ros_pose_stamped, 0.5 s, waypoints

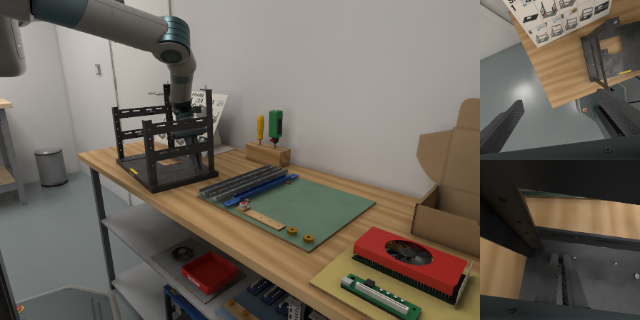R 609 -94 841, 5 -43 -90, -99 -12 0, 8. L 472 400 1306, 0 0 -100, 0 -100 0, 128. Base. Camera 204 -1102 1219, 48 82 -31, 86 -50 0
right_pose: {position: {x: 0.6095, y: -0.0944, z: 0.8408}, orientation: {x: 0.728, y: -0.649, z: 0.167, w: 0.145}}
right_gripper: {position: 0.0077}
left_pose: {position: {x: 0.4725, y: 0.3999, z: 1.3061}, orientation: {x: -1.000, y: 0.000, z: 0.001, w: 0.000}}
left_gripper: {position: 0.1280}
base: {forward: 0.0000, left: 0.0000, turn_left: 0.000}

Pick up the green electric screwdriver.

right_pose: {position: {x: 0.6096, y: -0.0951, z: 0.8415}, orientation: {x: 0.729, y: -0.649, z: 0.162, w: 0.143}}
right_gripper: {position: 0.0177}
left_pose: {position: {x: 0.4724, y: 0.4001, z: 1.3060}, orientation: {x: -1.000, y: 0.000, z: 0.001, w: 0.000}}
base: {forward: -0.0001, left: 0.0000, turn_left: 0.000}
